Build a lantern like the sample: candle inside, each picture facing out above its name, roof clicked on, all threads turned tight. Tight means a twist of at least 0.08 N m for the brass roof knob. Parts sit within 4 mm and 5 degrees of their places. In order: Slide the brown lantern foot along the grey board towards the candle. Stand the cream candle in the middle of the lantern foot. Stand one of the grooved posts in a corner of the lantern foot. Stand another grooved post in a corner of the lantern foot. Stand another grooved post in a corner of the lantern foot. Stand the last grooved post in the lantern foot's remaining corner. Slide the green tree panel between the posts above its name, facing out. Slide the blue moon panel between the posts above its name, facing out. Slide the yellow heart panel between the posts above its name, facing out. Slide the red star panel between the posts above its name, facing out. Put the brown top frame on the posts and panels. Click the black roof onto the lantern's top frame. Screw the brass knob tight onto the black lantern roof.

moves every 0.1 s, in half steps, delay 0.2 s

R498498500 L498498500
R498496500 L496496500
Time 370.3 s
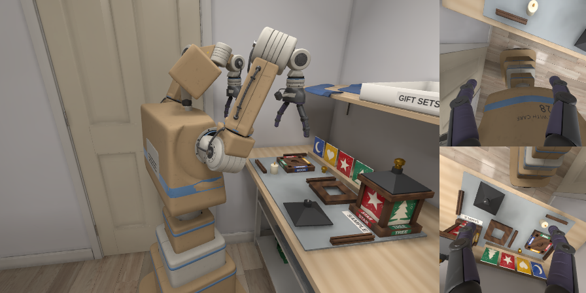C521 R566557445500600500452500588126t500426646i500574647e533493398 L517560496500600500547500412126t500575646i500426647e469495526

R496488498e506494503 L496490500e502492500
R496478498e508486503 L496480500e500482500
R496468500e511478505 L498470498e500472498
R496464500e511470507 L498462498e502466498
R498454500e507462507 L498454500e500458496
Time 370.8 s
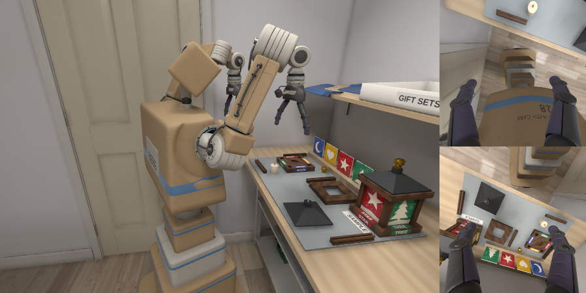C521 R566555445500600500453500588126t500426646i500574647e534492398 L517558496500600500547500412126t500575646i500426647e469493526

R498448500e499458510 L496448500e497454492
R496440500e490454517 L496440500e492452485
R496446500e493456511 L496444500e495454490
R496448500e495456509 L498448500e497454494
R498454498e499456506 L498454500e502456496
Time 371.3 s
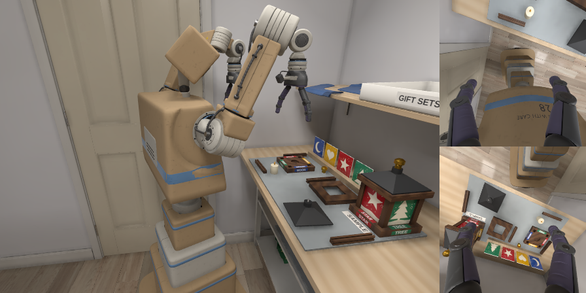C521 R565542445500600500453500588126t500426646i500574647e534482400 L517544496500600500547500412126t500575646i500426647e468482524

R498456500e500458504 L498458500e502458500
R498456500e502458502 L498456500e502458500
R498452500e500458504 L498454498e500456498
R498450498e499456506 L496452498e500456496
R496454500e500456504 L496454500e500456498
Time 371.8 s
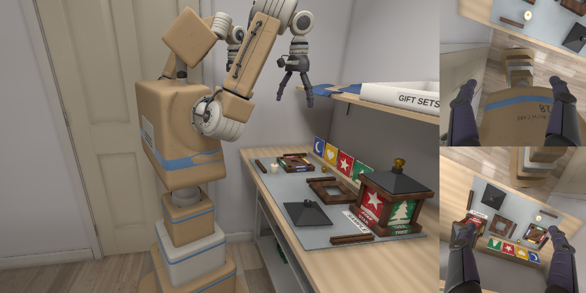C521 R566532445500600500452500588126t500426646i500574647e533470401 L517534496500600500547500412126t500575646i500426647e467470523

R496454500e500458504 L496454500e502456498
R496456500e502458504 L498456500e502458500
R498452500e500458504 L498452500e502456498
R498452500e498456504 L498452500e500456498
R496450500e499456506 L496450500e500456496
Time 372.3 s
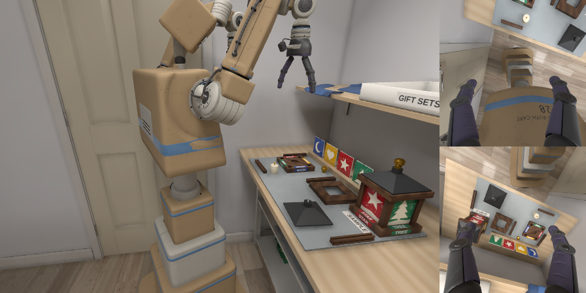C521 R566520445500600500453500588126t500426646i500574647e533459401 L517522496500600500547500412126t500575646i500426647e467458522

R496456498e502458502 L496456500e502458500
R496456500e504458502 L496456498e502458502
R498452500e500456504 L498454498e502456498
R498452500e500456504 L498454500e502456498
R496454498e500456504 L496452500e500456500
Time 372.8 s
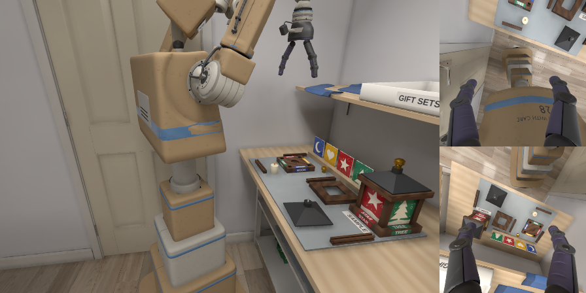C521 R566507445500600500452500588126t500426646i500574647e533447401 L517510495500600500547500412126t500575646i500426647e466447522

R496456498e502458504 L496454500e500456500
R496454500e501458506 L496454500e502458498
R498454500e501458506 L496454500e502458498
R496456500e500458504 L496456500e502458498
R496460500e506460501 L498460500e502460502
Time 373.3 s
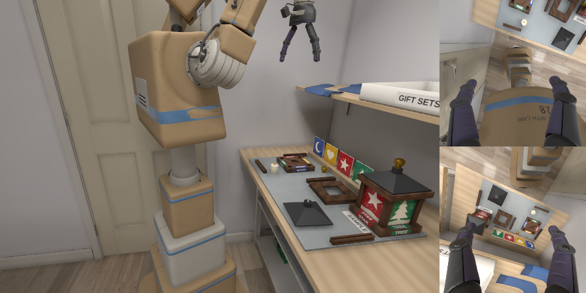C521 R566496445500600500453500588126t500426646i500574647e532436401 L517498496500600500547500412126t500575646i500426647e466435522

R496466498e513462494 L498466500e507460509
R498476498e513472494 L496476498e507472509
R498484500e506484499 L496484498e504484504
L496494500e502496500
Le500502498
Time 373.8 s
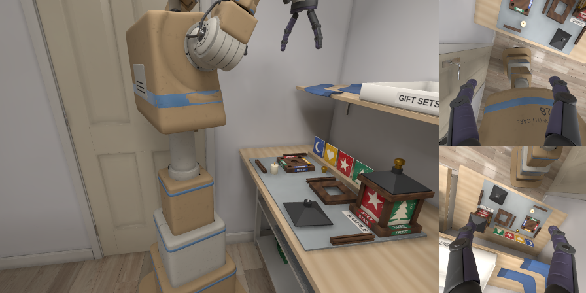C521 R566488445500600500452500588126t500426646i500574647e534426400 L517490495500600500547500412126t500575646i500426647e467425523

hold
hold
hold
B499499502
B498497508
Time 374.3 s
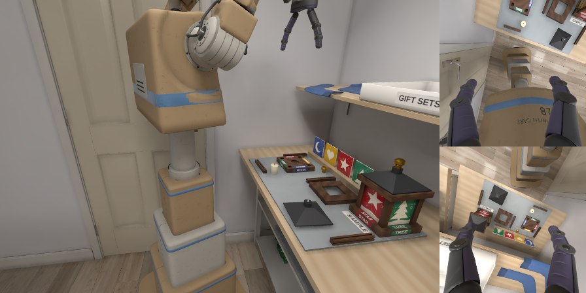C521 R566487445500600500452500588126t500426646i500574647e534425400 L517490496500600500547500412126t500575646i500426647e467424523

B495495518
B492491529
B490488540
B488485549
B485482558
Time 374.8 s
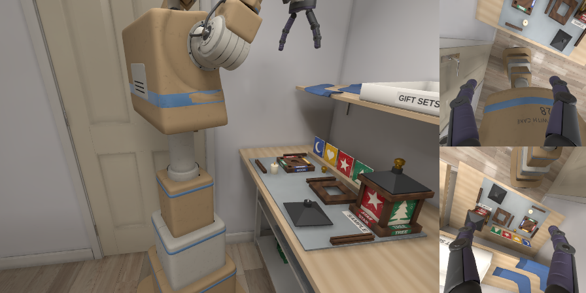C521 R565487448500600500448500586126t500426646i500574647e535425401 L514490496500600500551500414126t500575646i500426647e462424520

B483479566
L498498496 B482477571
B480476577
B479475581
B479474583
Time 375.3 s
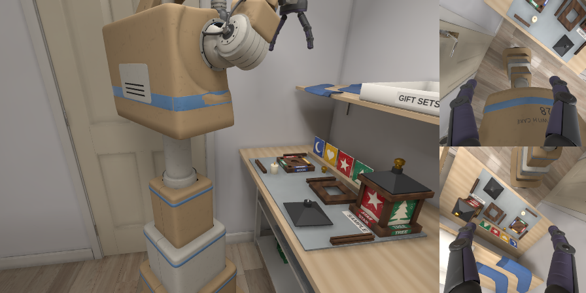C521 R561487457500600500431500573126t500426646i500574647e542425405 L501490493500600500568500427126t500575646i500426647e446424506

B479472586
B479472586
R500498496 B479473584
B480474580
B481476574
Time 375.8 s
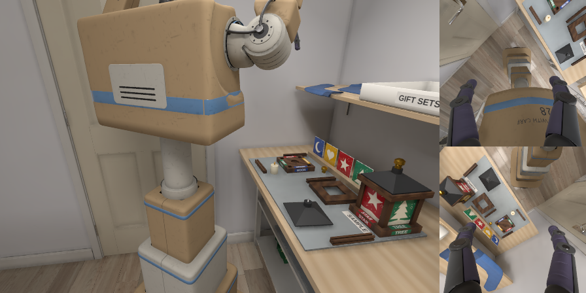C521 R553487468500600500413500549126t500426646i500574647e550425413 L485490485500600500587500450126t500575646i500426647e428424481

B483479568
B484481562
B486483554
B489486543
B491489535
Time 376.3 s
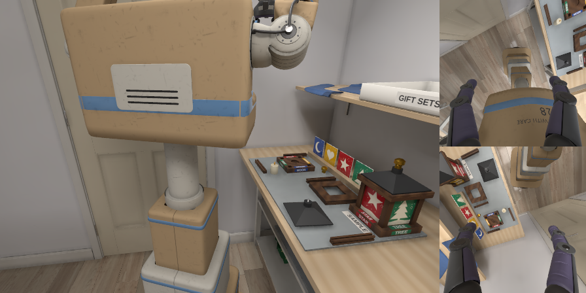C521 R542487476500600500403500523126t500426646i500574647e554425421 L472490473500600500597500477126t500575646i500426647e419424456

B494493524
B497496513
hold
hold
hold
